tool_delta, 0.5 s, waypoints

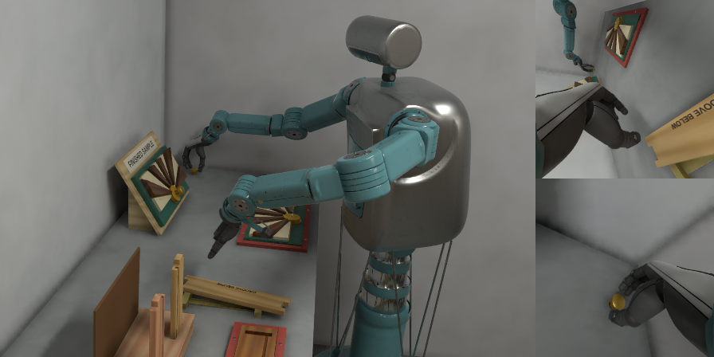R -226 736 2143, 0 100 0, -81 0 58, 41, tips 15 19 124, 24 75 125, 6 75 125. L -85 666 1325, -48 88 -4, -8 -8 -99, 26, tips 15 -18 124, 15 -75 126, 7 -44 74. Base. Camera 1529, 2 34 94, 100 -7 0

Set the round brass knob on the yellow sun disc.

R501500506500500500497t500503500i500497500m500498500 L500500500t500500500i500500500m500500499 B500500500
